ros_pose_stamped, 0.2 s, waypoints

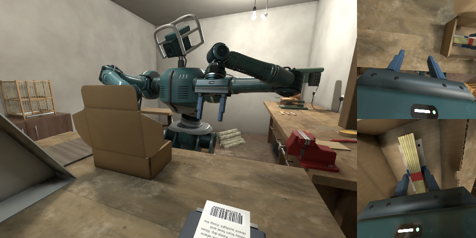R 494 46 49, -1 -1 -100, -100 -10 1, 42. L 396 298 184, 31 0 -95, -1 -100 -1, 59. Base. Camera 906 464 298, -85 -47 -23, -48 88 -1
right_pose: {position: {x: 0.4940, y: 0.0463, z: 0.0492}, orientation: {x: 0.741, y: -0.671, z: 0.001, w: 0.005}}
right_gripper: {position: 0.0420}
left_pose: {position: {x: 0.3960, y: 0.2979, z: 0.1835}, orientation: {x: -0.988, y: 0.007, z: -0.157, w: 0.002}}
left_gripper: {position: 0.0595}
base: {forward: 0.0000, left: 0.0000, turn_left: 0.000}

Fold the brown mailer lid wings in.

right_pose: {position: {x: 0.4934, y: 0.0461, z: 0.0512}, orientation: {x: 0.742, y: -0.671, z: 0.001, w: 0.005}}
left_pose: {position: {x: 0.3964, y: 0.2977, z: 0.1836}, orientation: {x: -0.988, y: 0.004, z: -0.156, w: 0.000}}
